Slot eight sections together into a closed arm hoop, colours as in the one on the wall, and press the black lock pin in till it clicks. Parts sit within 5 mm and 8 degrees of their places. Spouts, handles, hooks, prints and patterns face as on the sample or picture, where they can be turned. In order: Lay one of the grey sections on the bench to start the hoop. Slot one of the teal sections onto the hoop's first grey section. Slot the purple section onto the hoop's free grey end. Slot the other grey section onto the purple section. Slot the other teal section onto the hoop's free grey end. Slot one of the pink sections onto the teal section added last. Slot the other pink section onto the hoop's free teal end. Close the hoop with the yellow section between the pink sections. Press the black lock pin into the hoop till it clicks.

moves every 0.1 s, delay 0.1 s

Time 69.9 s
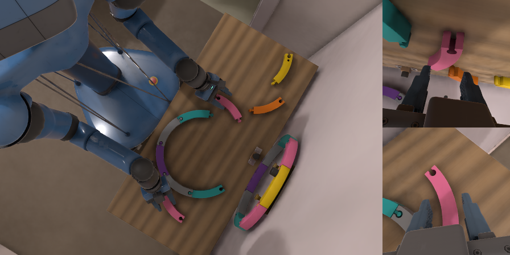C587 R476853194529574440410500457047e391827266 L531853291561571464551500586048e441824368

R500500500
L500501500
L499506500
L499512501
R500500500 L499517501
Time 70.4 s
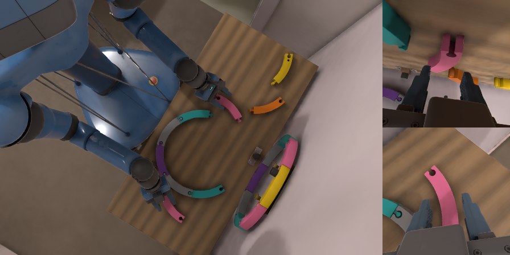C587 R476853194529574440410500457047e390827266 L531856291561571464551500586048e440824369

L499518501
L499515500
L500510500
L500505500
